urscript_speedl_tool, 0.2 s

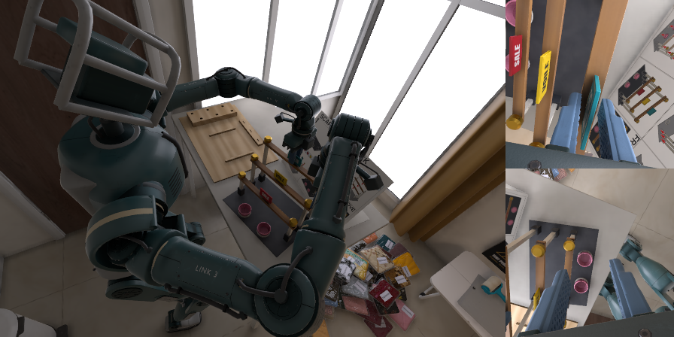R 199 490 354, 1 100 0, -46 0 -89, 41. L 193 614 610, 2 100 -1, 75 -1 66, 19. Base. Camera 869, 6 74 67, 100 -8 0

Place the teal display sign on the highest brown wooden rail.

speedl(in_tool([0.000, 0.000, 0.000, 0.00, 0.00, 0.00]), a=5) # right
rq_move(161) # right
speedl(in_tool([-0.001, 0.001, -0.087, 0.00, 0.00, 0.00]), a=5) # left
rq_move(211) # left
set_base([0.000, 0.000, 0.00])
